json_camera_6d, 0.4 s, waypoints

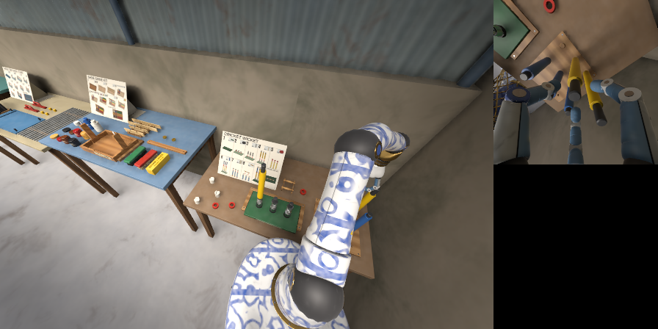R 532 87 778, 0 66 75, 100 2 -1, 53, tips 0 -34 146, 29 17 146, -30 17 146. Base. Camera 917, 0 -66 -75
{"arm": {"position": [0.532, 0.087, 0.778], "rotation": [0.021, -0.749, 0.662, 1.000, 0.019, -0.011], "gripper": 0.053, "thumb": [0.000, -0.034, 0.146], "index": [0.029, 0.017, 0.146], "middle": [-0.030, 0.017, 0.146]}, "base": [0.000, 0.000, 0.000]}

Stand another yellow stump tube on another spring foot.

{"arm": {"position": [0.532, 0.120, 0.814], "rotation": [0.021, -0.750, 0.661, 1.000, 0.017, -0.011], "gripper": 0.041, "thumb": [0.000, -0.028, 0.146], "index": [0.024, 0.014, 0.146], "middle": [-0.025, 0.014, 0.146]}, "base": [0.000, 0.000, 0.000]}
